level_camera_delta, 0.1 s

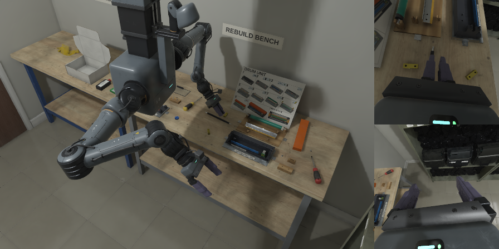R 78 893 662, 70 64 -32, -42 0 -91, 94. L 204 1249 1478, 56 70 -44, -61 0 -79, 14. Base. Camera 1316, -1 67 74, 100 2 0

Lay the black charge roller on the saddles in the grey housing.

R500500500500500500500 L481510528501501500500
